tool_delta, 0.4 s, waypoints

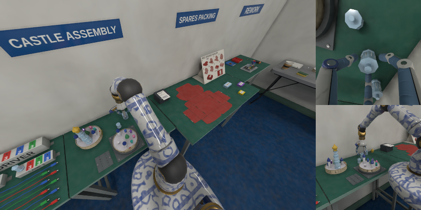R -276 690 541, -1 100 -1, -41 0 91, 58, tips 0 -37 147, 32 18 147, -32 19 147. Base. Camera 739, 0 73 68, 100 0 0

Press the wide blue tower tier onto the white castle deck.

R500500504498500500498t500503500i498499500m502498500 B500500500
